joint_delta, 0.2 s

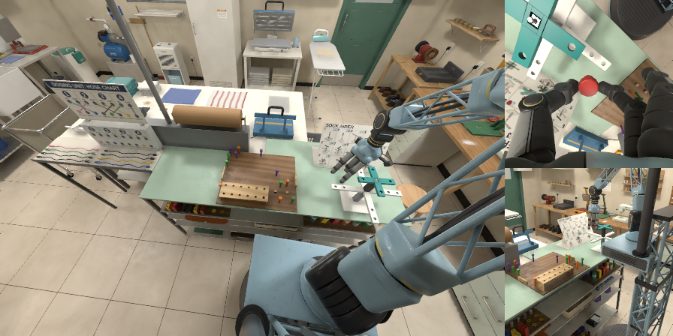R joints 50 26 36 120 -23 40 -126, 574 -189 1177, 1 1 -100, -59 80 0, 30, tips 0 -28 176, 30 95 176, 0 25 178, -30 95 176. Torso joints 705. Base. Camera 12 215 1847, 58 10 -81, 16 -99 0

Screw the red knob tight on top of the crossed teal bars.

R574511520477487522361485t500510497i500500500m500484494r500500500 B500500500
